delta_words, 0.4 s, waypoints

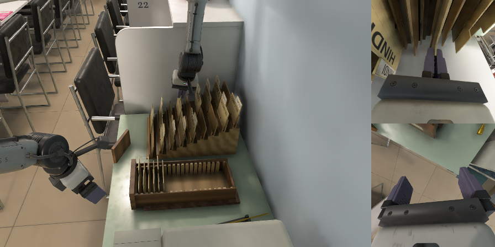R -244 582 496, 29 92 26, 66 0 -75, 94. L -11 623 1016, -20 93 30, -98 -17 -10, 3. Base. Camera 780, 1 61 79, 100 -1 0

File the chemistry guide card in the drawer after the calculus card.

R right 1 L left 14 up 60 near 20 tipright 1 close 3 B500500500
